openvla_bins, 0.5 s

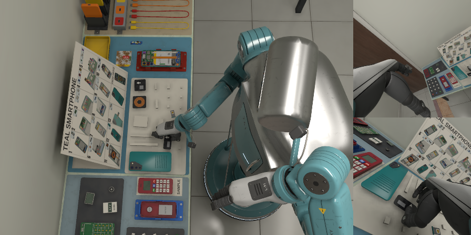R -37 85 1500, 2 42 91, -99 -12 8, 17, tips 17 24 106, 17 69 108, 6 44 74. L 140 161 798, 4 31 95, 97 -24 4, 96, tips 15 12 123, 21 -106 124, 4 -106 125. Base. Camera 2296, -4 -32 -95

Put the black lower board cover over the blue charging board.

130 133 139 128 128 128 46 128 128 128 128 128 128 128 128 128 128 128 128 128 128 128 255 128 128 128 128 128 128 128 128 128 128 128 128
